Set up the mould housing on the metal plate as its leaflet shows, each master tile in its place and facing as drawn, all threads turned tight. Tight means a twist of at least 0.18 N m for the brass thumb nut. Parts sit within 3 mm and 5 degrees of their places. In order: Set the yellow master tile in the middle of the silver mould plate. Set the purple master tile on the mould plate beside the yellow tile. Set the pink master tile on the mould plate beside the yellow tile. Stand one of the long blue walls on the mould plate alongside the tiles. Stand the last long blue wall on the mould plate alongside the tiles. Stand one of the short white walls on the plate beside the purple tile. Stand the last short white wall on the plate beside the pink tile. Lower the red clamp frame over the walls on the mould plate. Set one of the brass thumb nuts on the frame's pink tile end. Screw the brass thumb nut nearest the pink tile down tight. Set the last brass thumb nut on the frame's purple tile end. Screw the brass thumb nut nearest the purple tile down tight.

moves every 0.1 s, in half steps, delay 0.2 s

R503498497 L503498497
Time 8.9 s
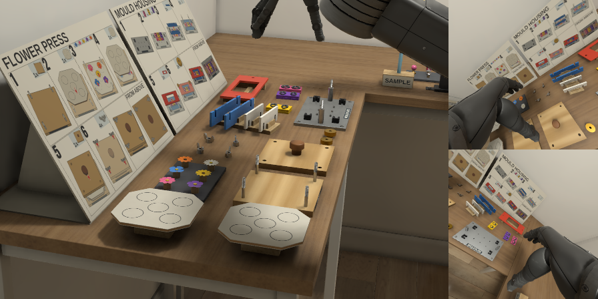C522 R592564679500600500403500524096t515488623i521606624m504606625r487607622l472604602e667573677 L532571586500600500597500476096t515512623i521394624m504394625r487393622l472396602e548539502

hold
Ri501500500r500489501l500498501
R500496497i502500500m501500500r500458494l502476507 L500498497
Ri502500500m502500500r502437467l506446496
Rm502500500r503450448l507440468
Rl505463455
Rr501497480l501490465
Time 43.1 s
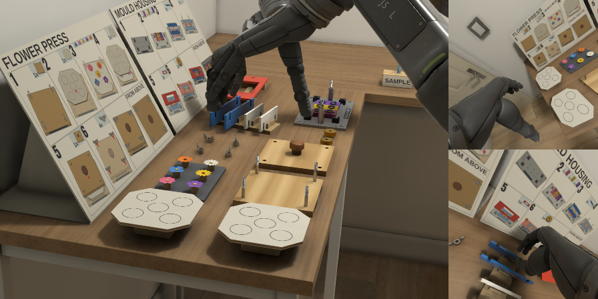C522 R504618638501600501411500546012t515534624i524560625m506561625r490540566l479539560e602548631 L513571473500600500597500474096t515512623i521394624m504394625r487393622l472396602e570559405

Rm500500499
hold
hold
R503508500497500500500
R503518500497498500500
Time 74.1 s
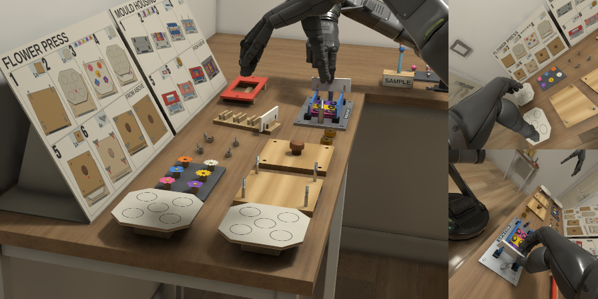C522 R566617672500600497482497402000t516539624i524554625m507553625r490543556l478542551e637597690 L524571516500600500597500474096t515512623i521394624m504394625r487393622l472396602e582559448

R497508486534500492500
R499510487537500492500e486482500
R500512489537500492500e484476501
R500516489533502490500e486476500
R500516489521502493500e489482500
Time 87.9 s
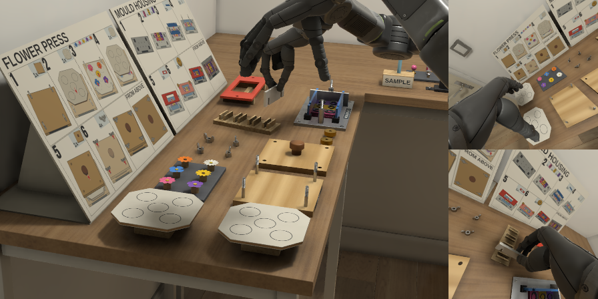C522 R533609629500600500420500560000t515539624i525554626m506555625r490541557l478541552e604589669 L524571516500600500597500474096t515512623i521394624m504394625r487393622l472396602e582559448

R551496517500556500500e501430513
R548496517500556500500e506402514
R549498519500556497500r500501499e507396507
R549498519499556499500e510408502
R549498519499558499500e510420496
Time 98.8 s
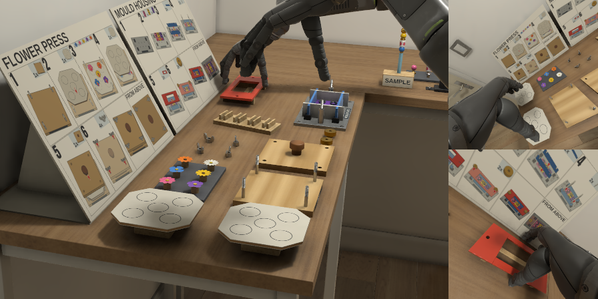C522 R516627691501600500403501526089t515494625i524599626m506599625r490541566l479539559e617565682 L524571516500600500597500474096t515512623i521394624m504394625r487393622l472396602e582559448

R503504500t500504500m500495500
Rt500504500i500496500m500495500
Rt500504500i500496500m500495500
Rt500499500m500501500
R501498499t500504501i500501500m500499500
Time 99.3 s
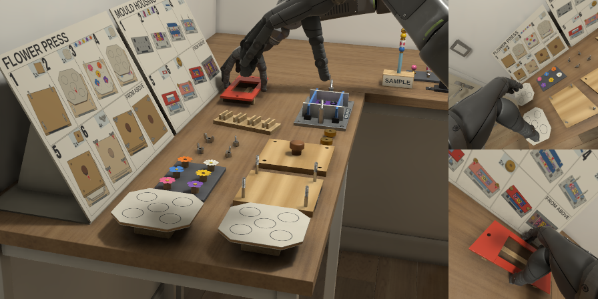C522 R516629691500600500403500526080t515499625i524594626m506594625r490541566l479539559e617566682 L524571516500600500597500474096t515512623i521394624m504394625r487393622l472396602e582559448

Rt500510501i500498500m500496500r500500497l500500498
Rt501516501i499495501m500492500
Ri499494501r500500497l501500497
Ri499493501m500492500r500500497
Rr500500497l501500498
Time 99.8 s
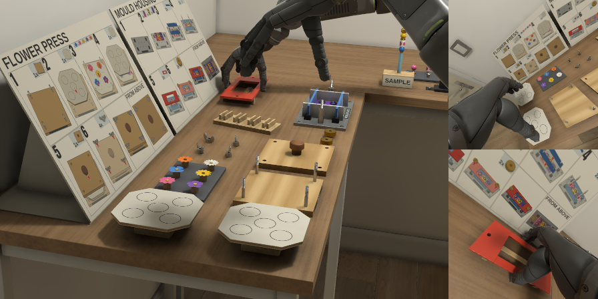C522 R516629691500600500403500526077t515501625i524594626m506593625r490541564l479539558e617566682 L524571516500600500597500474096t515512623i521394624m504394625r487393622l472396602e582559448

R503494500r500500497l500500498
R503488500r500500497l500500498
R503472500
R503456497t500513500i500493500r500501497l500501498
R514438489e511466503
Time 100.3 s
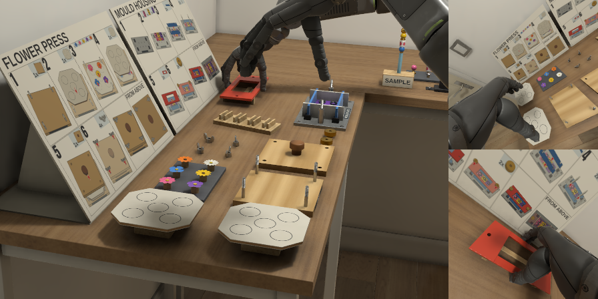C522 R516628691500600500403500526077t515501625i523593626m506593625r490540560l479539554e618565682 L524571516500600500597500474096t515512623i521394624m504394625r487393622l472396602e582559448

R530428479e531458512
R555440462t499514501i500494501r499501498l500501499e554458523
R574460450e562466529
R583478441
R587490437
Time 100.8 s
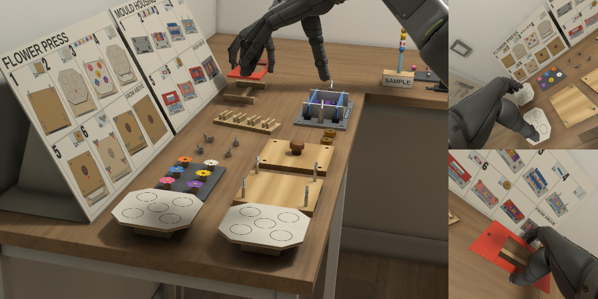C522 R524614685500600500403500526077t515500625i524593626m506593626r490542557l478541552e628555687 L524571516500600500597500474096t515512623i521394624m504394625r487393622l472396602e582559448

R590498434
R590498434e562498520
R588500436e555500516
R587502437t501514500r500501500l500501499e551506515
R578508443499500499500e544510513
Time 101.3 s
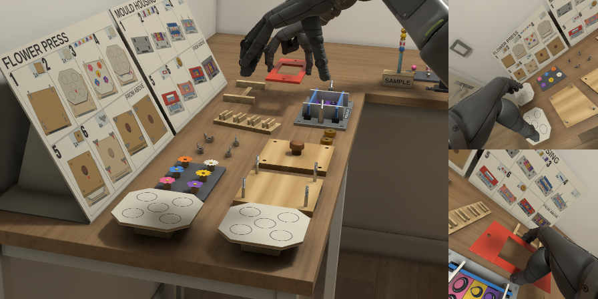C522 R547612669500600501403499526077t514500625i524593626m506593626r490542556l478541551e645554693 L524571516500600500597500474096t515512623i521394624m504394625r487393622l472396602e582559448

R565512452e531510509
R544514468
R524514482
R510510493
R506506497
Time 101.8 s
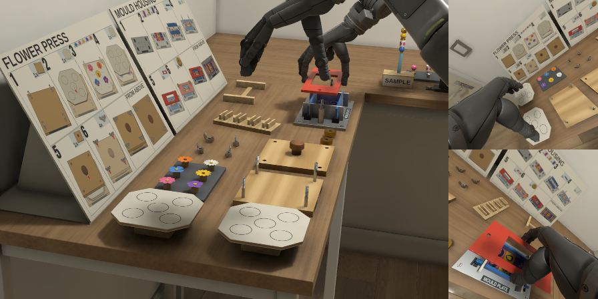C522 R563614657500600500403500526077t514500624i524593626m506593626r490543556l478542551e653557695 L525571516500600500597500474096t515512623i521394624m504394625r487393622l472396602e582559448

hold
R504498499t502514501
hold
R501498499
hold
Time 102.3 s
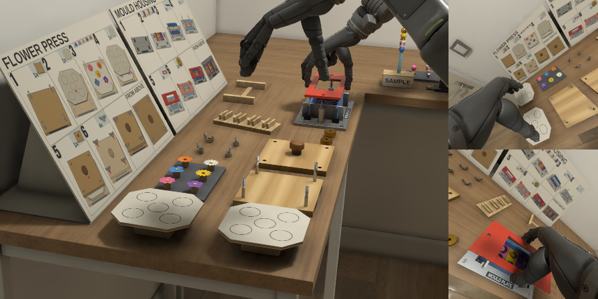C522 R564616656500600500403500526077t515500624i524593626m506593626r490543556l478542551e653557695 L524571516500600500597500474096t515512623i521394624m504394625r487393622l472396602e582559448

hold
hold
R503502500500500503500
R503506500
R501508501t499514501
R500506500
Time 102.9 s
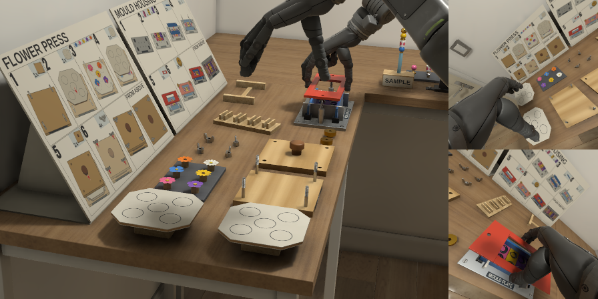C522 R564617656499600500403499526077t516500625i524593626m506593626r490543556l478542551e653558695 L524571516500600500597500474096t515512623i521394624m504394625r487393622l472396602e582559448

R501504499
R501502499
hold
hold
hold
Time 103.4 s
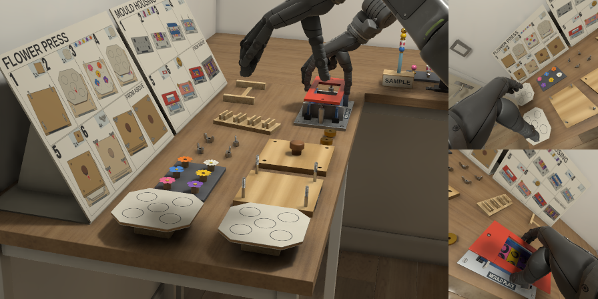C522 R564619656499600500403499526077t515501625i524593626m506593626r490543556l478542551e653559695 L524571516500600500597500474096t515512623i521394624m504394625r487393622l472396602e582559448

R503502500
R503508500
R503516500
R501518499
R501514499
R501508499
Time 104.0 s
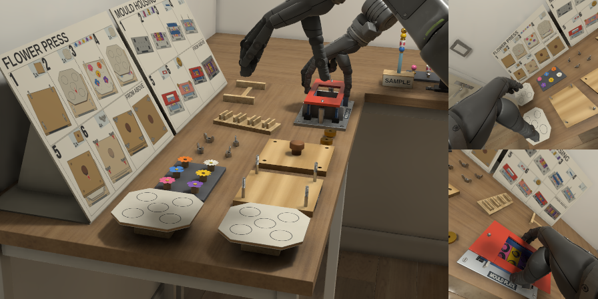C522 R564621656499600500403499526077t515501625i524593626m506593626r490543556l478542551e652560696 L524571516500600500597500474096t515512623i521394624m504394625r487393622l472396602e582559448

hold
R503500500
hold
hold
Rt500507501i500497500m500496500
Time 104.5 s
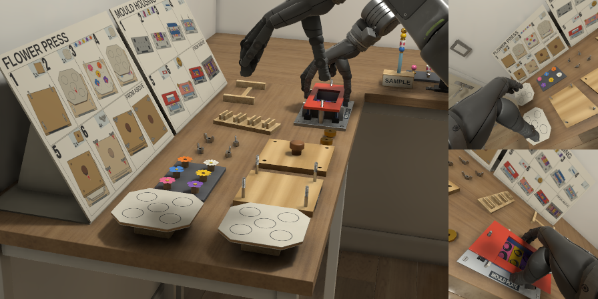C522 R564623656499600500403499526077t515500625i524593626m506593626r490543556l478542551e652560696 L524571516500600500597500474096t515512623i521394624m504394625r487393622l472396602e582559448

Rt501500500i500499500m500499500
Rt500499500i500501500m500501500
Rt500499500i500502500m500502500
Rt500498500i500503500m500503500
Rt500498500i500503500m500503500
Rt500498500m500504500r500499501l500499501
Rt500498500i500502500r500498504l501497503
Rl501497504
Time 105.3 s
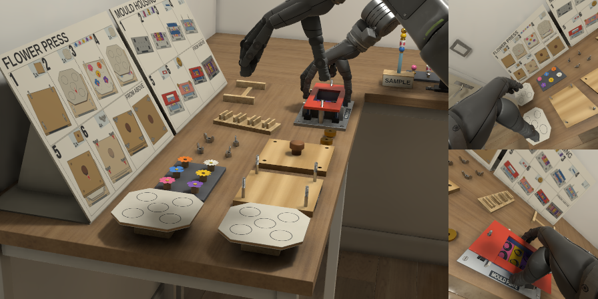C522 R564623656499600500403499526085t515497624i524597626m507597626r490543556l478542551e652560696 L524571516500600500597500474096t515512623i521394624m504394625r487393622l472396602e582559448

Rt500499500r500499507l501499505
R501488499l500500503
R501472499r500500504
R500460492500502500500r500500502l500500502e499478496
R499454476r500500502
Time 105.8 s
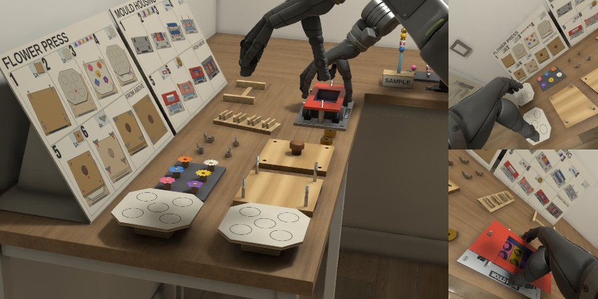C522 R564622656499600500403499526089t515495624i524599626m507599626r490540564l478540556e653560696 L524571516500600500597500474096t515512623i521394624m504394625r487393622l472396602e582559448

R496458448500502500500t500505500i499495500m500495500l501500503
R491468416500504500500t500511500i499490500m500489500
R488482397500506500500t500511500i500490500m500489500
R485492388501506499500t500510500i500490500m500488500e397450447
R485498388500506500500t500510500i500490500m500488500e397454438
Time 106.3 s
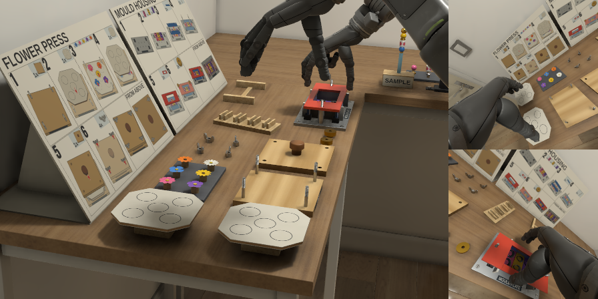C522 R562613643499600500404499529073t515502625i523591626m506591626r490540566l479539560e640551690 L525571516500600500597500474096t515512623i521394624m504394625r487393622l472396602e582559448

R488500388500506500500t500510500i500490500m500488500e399466431
R492508392499506499500t500509500i500489500m500493500e406478430
R492520398499506499500t500509500i500495500m500494500e409490424
R494532419t500503500i500495500e424504431
R496544448500502500500t500503500e445512453
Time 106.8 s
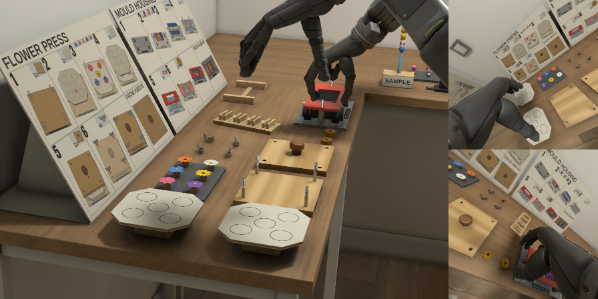C522 R559614614500600500406500534043t515517625i524575626m506575626r490540566l479539560e614543672 L524571516500600500597500474096t515512623i521394624m504394625r487393622l472396602e582559448

R499542473t500503499i500496499m500497499r500500499l500500499
R502528490t500502500i500499500m500499500r500500499l500499500
R501516499r500499500
R501506501i500501500m500501500r500500501
R503502500
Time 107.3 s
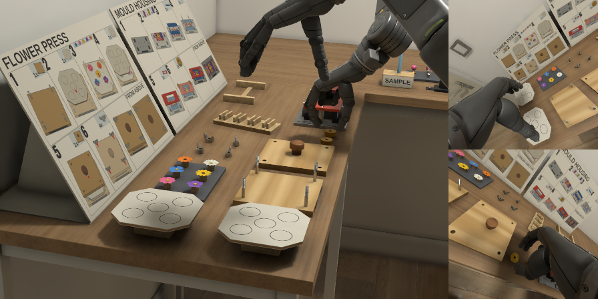C522 R558623603500600500407500536034t515522624i524571626m506571625r490540566l479539560e605546665 L524571516500600500597500474096t515512623i521394624m504394625r487393622l472396602e582559448

Rl500501500
hold
Rr500500499
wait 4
R501498504
hold
hold
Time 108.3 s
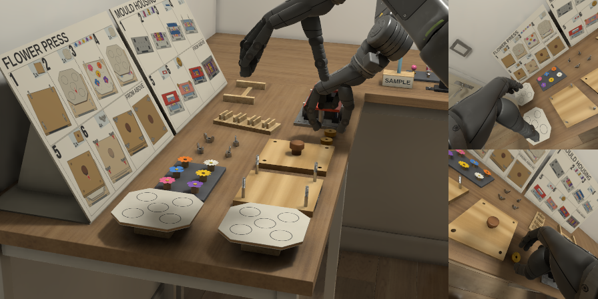C522 R558624603500600500407500535035t515522625i524572625m506572625r490540566l478539560e605546665 L524571516500600500597500474096t515512623i521394624m504394625r487393622l472396602e582559448

hold
R501508504
R501518504499500501500
R501526504
R503528503
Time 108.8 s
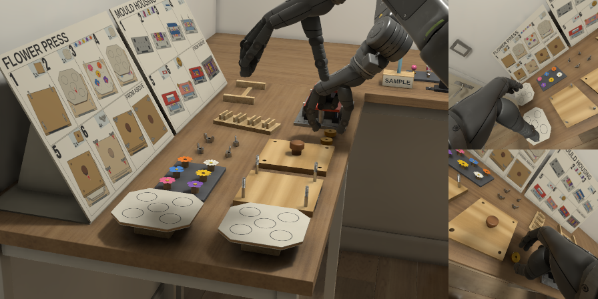C522 R558626604500600500407500535035t515522625i524572625m506572625r490540566l478539560e605548665 L524571516500600500597500474096t515512623i521394624m504394625r487393622l472396602e582559448

R501522501
R501516501t500504500i500497500m500497500
R501508501t500506500i500495500m500495500
R504504501t500506500i500495500
Rt500506500i500495500m500495500
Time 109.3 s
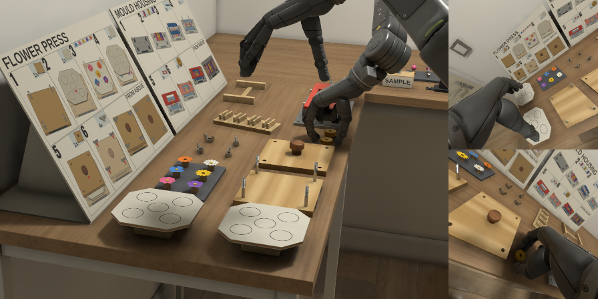C522 R558632604500600500406500535029t515525625i524569625m506569625r490540566l478539560e603552665 L524571516500600500597500474096t515512623i521394624m504394625r487393622l472396602e582559448

R501500501t500505500i500495500m500495500
Rt500505500i500495500m500495500
Rt500502499i500499500m500499500
Rt501508498i500497499m500498499l501500499
Rt501513496i499495498m500496498r500500497l501500497
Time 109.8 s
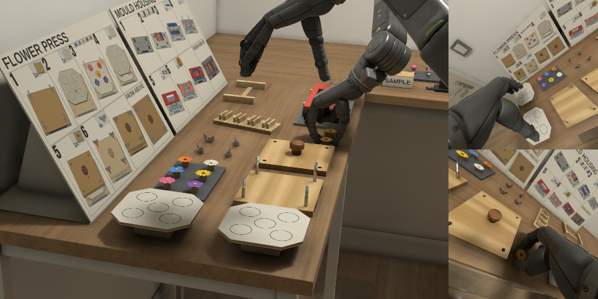C522 R558632604500600500407500535020t515529625i524564626m506564626r490540566l478539560e603552665 L524571516500600500597500474096t515512623i521394624m504394625r487393622l472396602e582559448

Rt502516495i499493498m499494497
R503494500r500500497l501500497
R503488500i499492498m500493498r500500497l501500498
R501470501l500500498e508476500
R503452503r500500497l500500498
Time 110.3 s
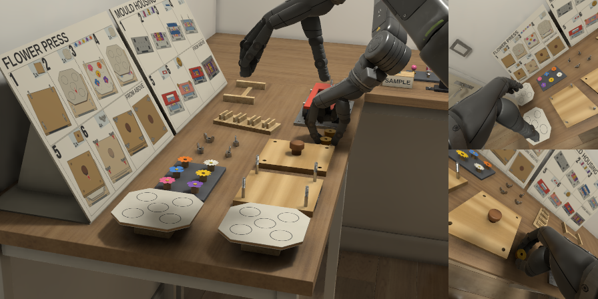C522 R558631604500600500407500535018t515531624i524565626m506564625r490540562l479540556e603551665 L524571516500600500597500474096t515512623i521394624m504394625r487393622l472396602e582559448

R503430506500492500500
R503418509500484500500m499493497r500501497l500501498
R503430514500470500500
R503452517500456500500e555486544
R501474521500448500500t502514496r500501498l500501498
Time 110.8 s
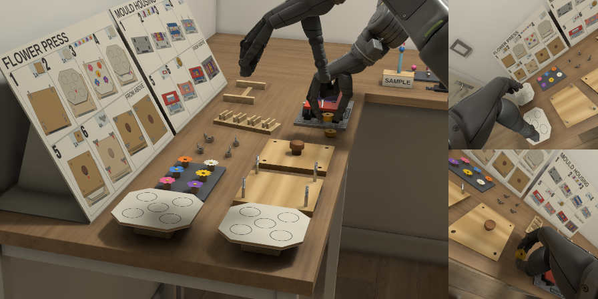C522 R558615606500600500403500524018t515531624i524564626m506564625r490541558l478540553e612543670 L524571516500600500597500474096t515512623i521394624m504394625r487393622l472396602e582559448

R501490524500442500500
R503498525500440500500
R503498525499440501500r499502499
R503498525499440501500e544524536
R503498525500440500500e534518526
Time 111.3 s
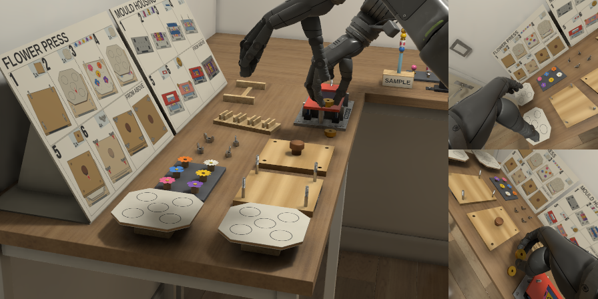C522 R558612611500600500404500473018t515531624i524564626m506564625r490542556l478541551e626548683 L524571516500600500597500474096t515512623i521394624m504394625r487393622l472396602e582559448

R503498525501438501500e524528521
R501498524501438501500e513532516
R501500524500438500500
R501496524500438500500
R504498524500438500500
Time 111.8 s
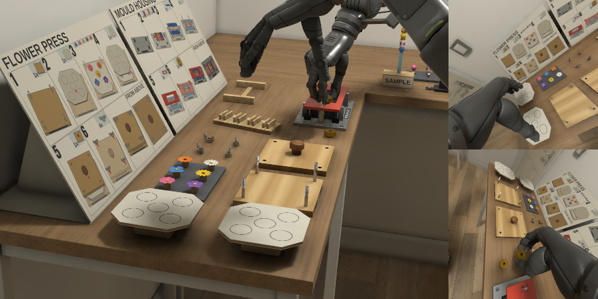C522 R558612618500600500432500427018t515531624i524564626m506564625r490543556l478541551e631555688 L524571516500600500597500474096t515512623i521394624m504394625r487393622l472396602e582559448

R504498524500438500500
R504498524500440500500
R503498523501440501500e472518488
R503498523501440501500i498491497e466510483
R503498523500440500500e463508480
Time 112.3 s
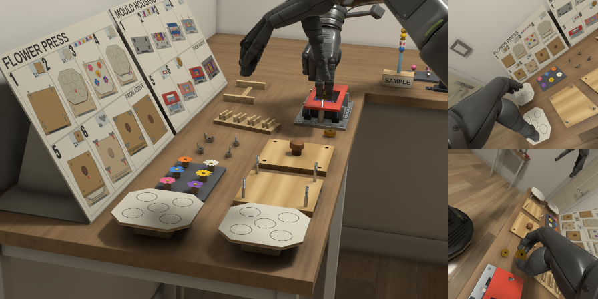C522 R558612624500600500480500402018t515531624i524564626m506564625r490543556l478541551e626563687 L524571516500600500597500474096t515512623i521394624m504394625r487393622l472396602e582559448

R501498524500438500500e459508476
R501500524500438500500e456508473
R501498524501440501500e459504473
R503500523501442501500e461502471
R503500523500444500500e463502471
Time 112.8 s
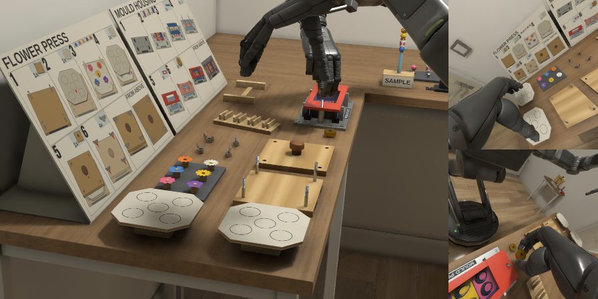C522 R558612630500600500535499406018t515531624i524564625m506563625r490543556l478541551e616565681 L524571516500600500597500474096t515512623i521394624m504394625r487393622l472396602e582559448

R503502520500450500500
R503510514501464499500
R501510507503478500500
R503508506501490501500
R503502503500496500500
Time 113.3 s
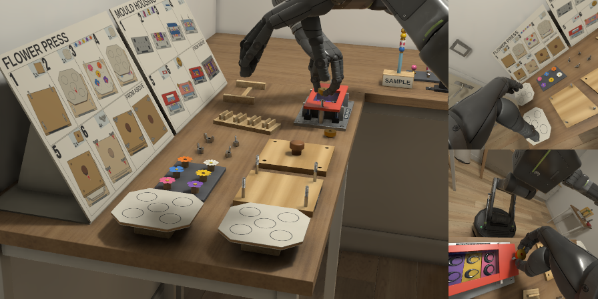C522 R558614635501600500567500426018t515531624i524564625m506563625r490543556l478541551e610566676 L524571516500600500597500474096t515512623i521394624m504394625r487393622l472396602e582559448

R501500501500498500500
hold
R503498500
hold
hold
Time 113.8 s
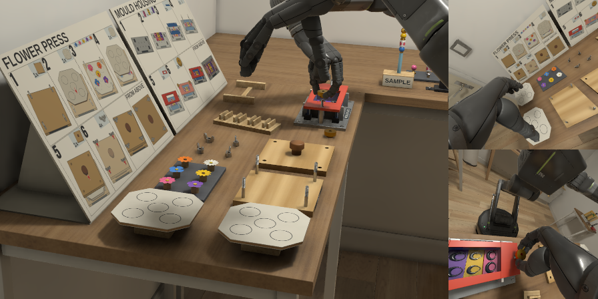C522 R558614635500600500569500428018t515531624i524564625m506563625r490543556l478541551e609566676 L524571516500600500597500474096t515512623i521394624m504394625r487393622l472396602e582559448

hold
R501500501
R500502500
R500506500
R503506500
R503506500
R503506500
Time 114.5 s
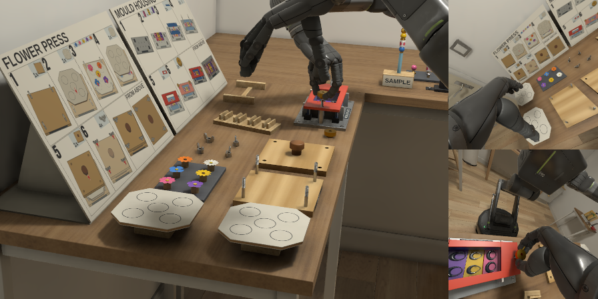C522 R558616635500600500569500428018t515531624i524564625m506563625r490543556l478541551e609567676 L524571516500600500597500474096t515512623i521394624m504394625r487393622l472396602e582559448

hold
hold
R501498501
hold
hold
R503498500
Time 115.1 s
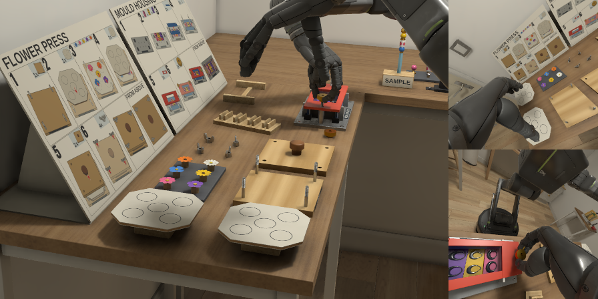C522 R558617635500600500569500428018t515531624i524564625m506563625r490543556l478541551e609567676 L524571516500600500597500474096t515512623i521394624m504394625r487393622l472396602e582559448

R503500500t501516495i498490497m500492497
R501502501t502520493i498488496m500490496
R501504501
R501506501t502521493
R501508501
R501506501
R501502501500508500500
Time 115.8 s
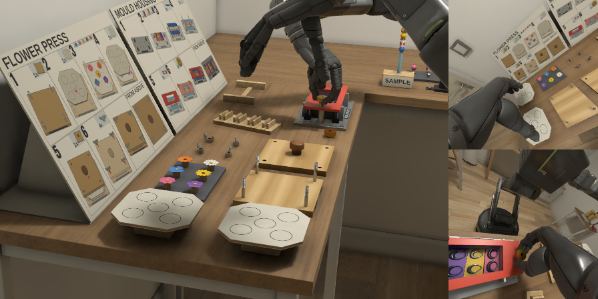C522 R558618635500600500569500428017t514531624i524564625m506563625r490543556l478541551e609568676 L524571516500600500597500474096t515512623i521394624m504394625r487393622l472396602e582559448

R503500503499548501500e534496529
R503500503500594503500
R504498504501618501500e591494564
R504500504500622500500
R503500503499620501500e596488549
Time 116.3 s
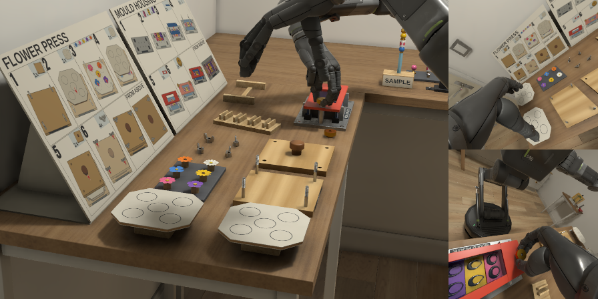C522 R558619635500600501531501405017t513531624i524564625m506563625r490543556l478541551e621568685 L524571516500600500597500474096t515512623i521394624m504394625r487393622l472396602e582559448

R503498503499614501500t505520493i498488496e586474536
R504498501499600501500
R503500500499584501500e545470512
R503498500499576501500
R503498500500574500500
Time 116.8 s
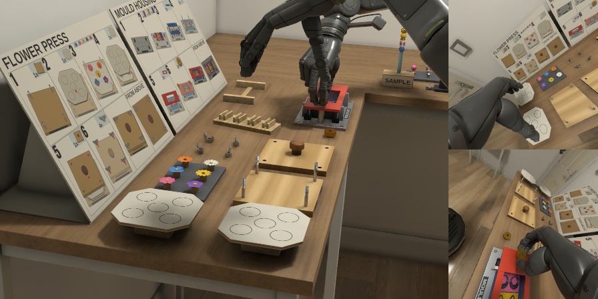C522 R558619635501600500437500422017t514531624i524564625m506564625r490543556l478541551e640562693 L524571516500600500597500474096t515512623i521394624m504394625r487393622l472396602e582559448

R503500500500576500500e504490501
R503500500500574500500
R503498500500578500500
R503498500500584500500
R503500500500592500500
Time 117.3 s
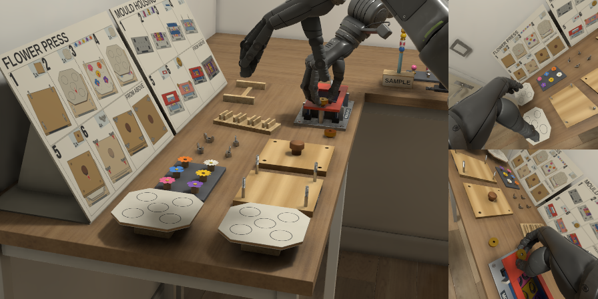C522 R559619635500600500402500478017t515531624i524564625m506563625r490543556l478541551e640558692 L524571516500600500597500474096t515512623i521394624m504394625r487393622l472396602e581560449

R501500499500602500500
R501500499501614499500
R501500499500620500500e396480431
R500498500500624500500
R500500500501622499500e413478420
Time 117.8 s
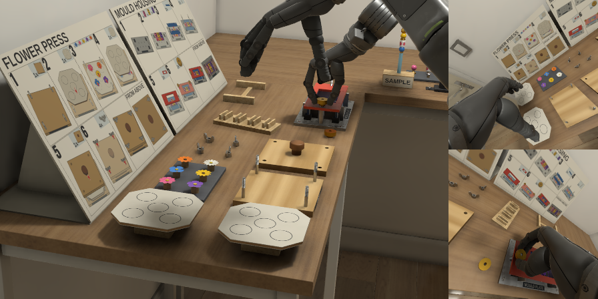C522 R559619635500600500423500564017t515531624i524564625m506563625r490543556l478541551e620554681 L524571516500600500597500474096t515512623i521394624m504394625r487393622l472396602e582559448

R500500500500624497500e427452409 Le500504503
R500498500500594500500e455454429
R501498501500544500500
hold
R501498501
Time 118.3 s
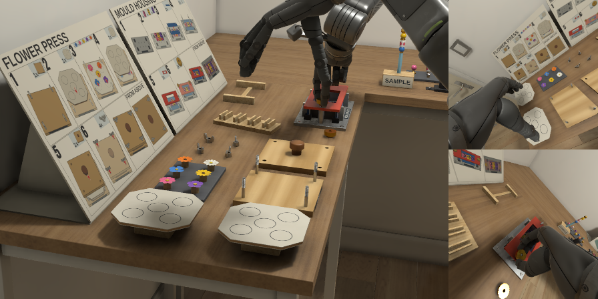C522 R558619634500600501508499600017t514531624i524563625m506563625r490543556l478541551e605546665 L524571516500600500597500474096t515512623i521394624m504394625r487393622l472396602e581560449

Rt504520494m500491496
Rt502510497i499495498m500496498
R501500501t500499500i500501500m499500500
Rm500501500
Rt500499500i500501500m500501500
R501500501500468500500t500498500i500502500m500502500
R503500503499420501500t500497500i500503500m500503500e538490536
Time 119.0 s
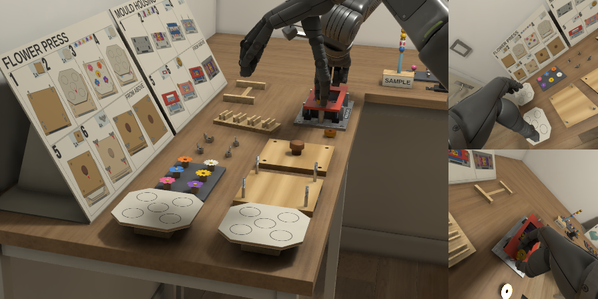C522 R558619634500600500509500600021t514529624i524565625m506565625r490543556l478541551e605546664 L524571516500600500597500474096t515512623i521394624m504394625r487393622l472396602e581560448

R504498501499388501500t500496500i500504500m500504500
R506498503500380500500t500498500i500501500e577498570
R504498501500380500500t501499500i500501500m500501500r500499502l501498502
R504498501500378500500r500498506l501498505e598520574
R503498503499386501500r500499504l500499504
